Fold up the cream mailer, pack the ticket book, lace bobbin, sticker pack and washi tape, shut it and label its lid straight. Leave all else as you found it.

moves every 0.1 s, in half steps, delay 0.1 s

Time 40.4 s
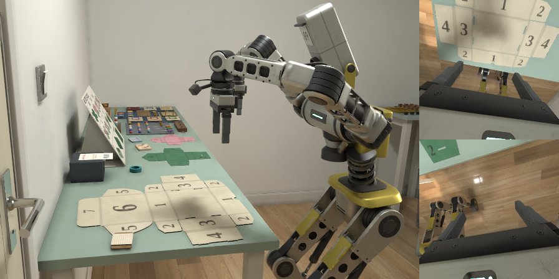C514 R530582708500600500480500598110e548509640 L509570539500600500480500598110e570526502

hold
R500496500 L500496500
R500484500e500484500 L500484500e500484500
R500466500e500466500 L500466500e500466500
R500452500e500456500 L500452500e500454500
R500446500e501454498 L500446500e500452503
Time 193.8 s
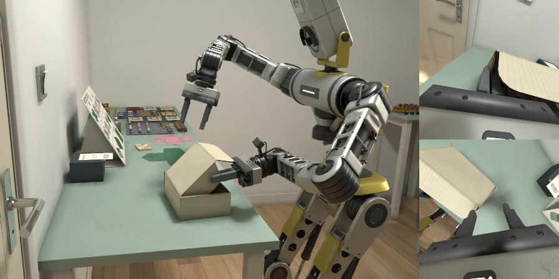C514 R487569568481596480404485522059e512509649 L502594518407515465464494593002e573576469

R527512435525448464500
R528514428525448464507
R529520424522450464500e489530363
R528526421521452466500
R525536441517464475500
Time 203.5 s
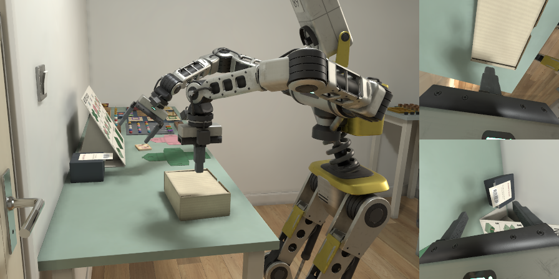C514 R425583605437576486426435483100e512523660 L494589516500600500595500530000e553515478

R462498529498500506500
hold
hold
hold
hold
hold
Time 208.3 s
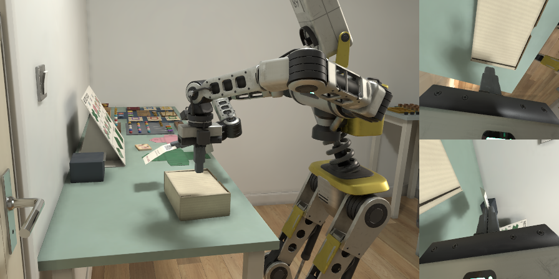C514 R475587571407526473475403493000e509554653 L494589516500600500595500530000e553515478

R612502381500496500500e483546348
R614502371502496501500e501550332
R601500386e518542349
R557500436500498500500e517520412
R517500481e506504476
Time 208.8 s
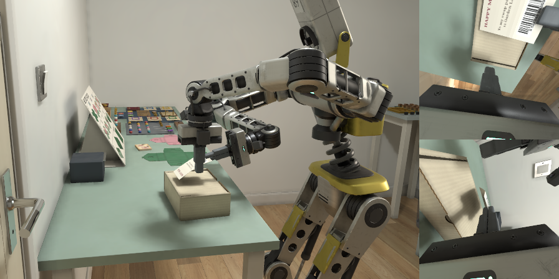C514 R500588543408526471476403492000e509564617 L494589515500600500595500530000e553515478

hold
R499500502
hold
hold
R499500502
hold
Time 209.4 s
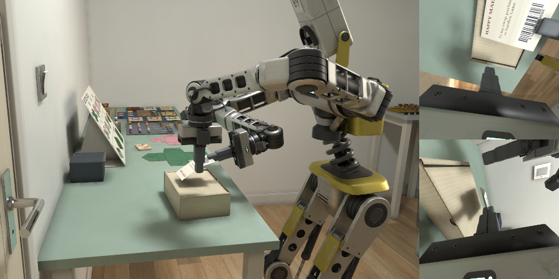C514 R500588543408526471476403492000e509564618 L494589516500600500595500530000e553515478

hold
R497520500 L476504532
R497542500 L453506565
R500550503 L448512581
R504544501 L458518574e456518570
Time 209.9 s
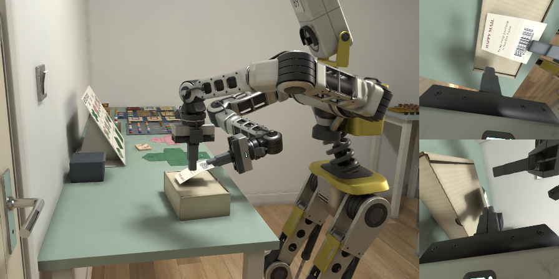C514 R500593543408526471476403492000e510566618 L488590524500600500595500530000e548517484

R506536499 L470536565500500500500e464524563
R504528501 L477552556e470534552
R502516501 L489556534e482532529
L496550512
L500542500
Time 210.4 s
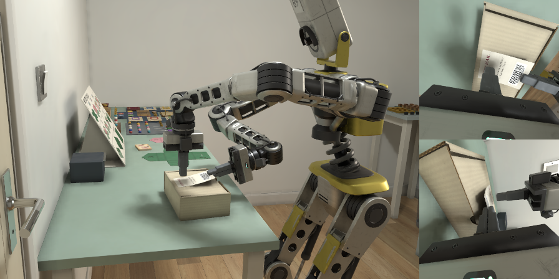C514 R501600544408526471476403492000e512571618 L482602538500600500595500530000e539526499

L500534497
L501520498
R500500500500500500510
R500496500
R504490501
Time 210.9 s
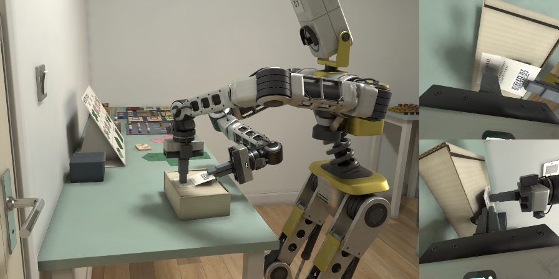C514 R501600544408526470476403492010e512571618 L482605538500600500595500530000e538528499

R518490506
R536492512500500500504 L498510499
R540490513e505504486 L498496499
R533488513502502494507 L504480501
R513486525508502470500 L535478510
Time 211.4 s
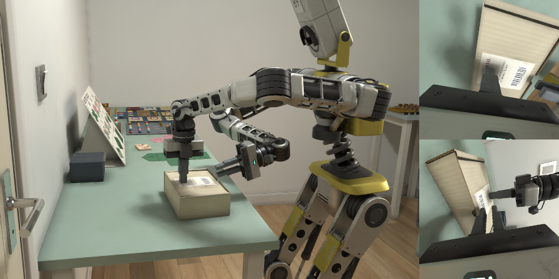C514 R508597546408527471474404492021e512571617 L482604538500600500595500530000e539527499

R498486542513502447507 L562490518e517464475
R487484553517502435500 L549516515
R482484559518504433510 L518532506
R469482567516508434500e489468580 L502528501
R455478571512512436511e487444583 L500510500
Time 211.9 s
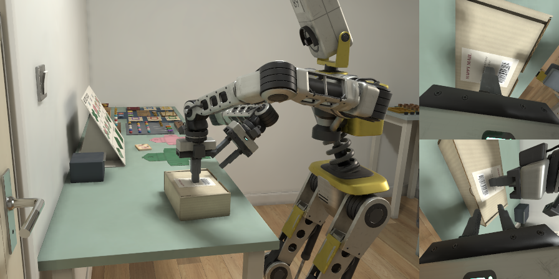C514 R505593560436575481428433482038e509566635 L491605540500600500595500530000e541524496

R437474575509516436500e492442582 L500494500
R427472578509518439511e499452573 L506478502
R433470584505520451500e505448572 L533476513
R442468592502522464510e510452569 L561492519
R449468599502524471500 L549518515
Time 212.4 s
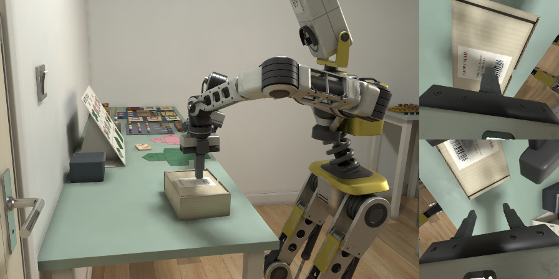C514 R487585582476597493403476494070e509552655 L498602543500600500595500530000e542520494

R455474594503522477500e518472555 L518532506
R474486560503514487500e513482535 L502526501
R491494521e505490514
hold
R498502499
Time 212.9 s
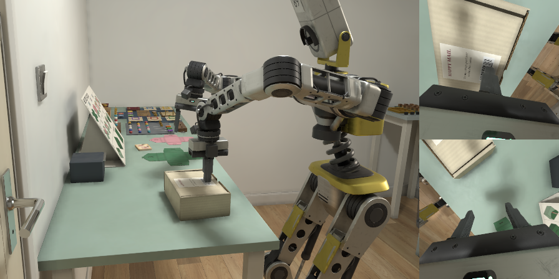C514 R481581595486599496401486505070e512548663 L500606544500600500595500530000e542521493

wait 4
R498502499
hold
hold
hold
L498462499
L500418497500498500524
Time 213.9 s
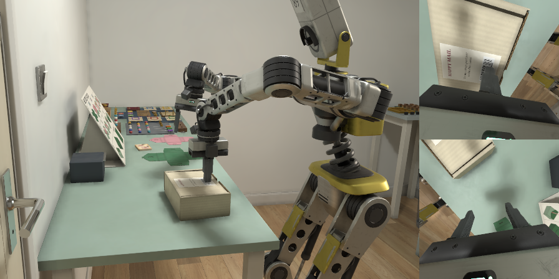C514 R481582595486599496401486504070e512548662 L500603543500600500595500530000e543520493

L502400484500490500500e527446481
L508414463500482500532e535450471
L511428430500478500500e545460451
L514436403500476500522e558470434
L522450373501476498500e571482421
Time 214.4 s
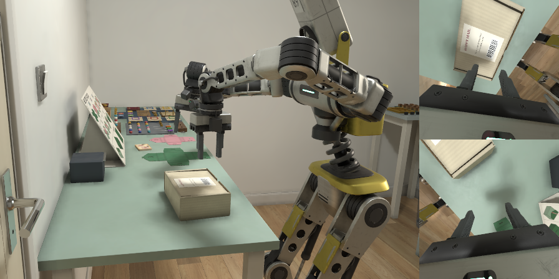C514 R481581595486599496401486504070e512548662 L502583533500600500590500543062e550509486

L524464364501478498500e575494422
L517482409500486500500
L507494468
hold
hold
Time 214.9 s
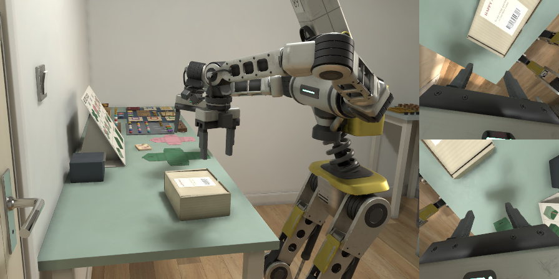C514 R481581595486599496401486504070e512548662 L506576511500600500584500554069e565507471

L498502499
hold
hold
hold
hold
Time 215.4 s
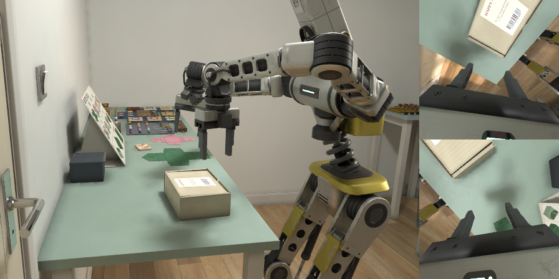C514 R481581595486599496401486504070e512548662 L506576511500600500584500554069e564507471

hold
hold
hold
hold
